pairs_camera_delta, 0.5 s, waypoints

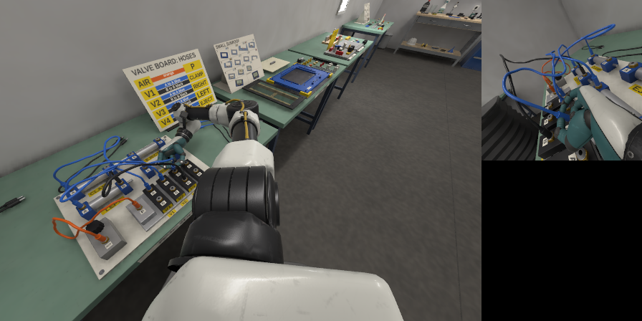R -252 33 614, 32 90 -30, -93 24 -26, 2, tips 17 34 106, 21 57 108, 6 45 63, -11 43 55, -22 42 51. Base. Head -85 49. Camera 577, 4 -65 -76

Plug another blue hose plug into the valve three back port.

position x=-4 y=-11 z=+9 rotation rx=+0.0 ry=+0.1 rz=+0.0 grip=-1 thumb thumb_x=+3 thumb_y=+9 thumb_z=-4 index index_x=+0 index_y=-11 index_z=-7 middle middle_x=+0 middle_y=+0 middle_z=-1 ring ring_x=+0 ring_y=+0 ring_z=+0 little little_x=+1 little_y=+0 little_z=+0 | base forward=+0 left=+0 turn_left=-0.1
